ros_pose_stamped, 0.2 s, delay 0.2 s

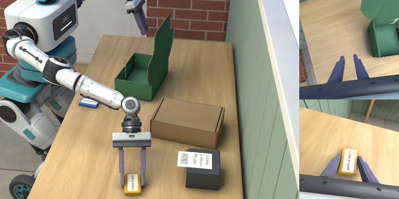R 681 -590 799, 26 -67 -70, -93 -37 0, 55. L 422 267 922, 34 0 -94, 1 -100 0, 30. Base. Camera 1068 -1587 1869, -26 78 -57, 95 32 1
right_pose: {position: {x: 0.6807, y: -0.5905, z: 0.7988}, orientation: {x: 0.761, y: -0.519, z: 0.322, w: 0.218}}
right_gripper: {position: 0.0554}
left_pose: {position: {x: 0.4216, y: 0.2673, z: 0.9222}, orientation: {x: -0.985, y: -0.007, z: -0.175, w: 0.001}}
left_gripper: {position: 0.0298}
base: {forward: 0.0000, left: 0.0000, turn_left: 0.000}

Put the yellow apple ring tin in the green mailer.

right_pose: {position: {x: 0.6793, y: -0.5889, z: 0.8795}, orientation: {x: 0.762, y: -0.518, z: 0.323, w: 0.217}}
right_gripper: {position: 0.0527}
base: {forward: 0.0002, left: -0.0001, turn_left: 0.000}
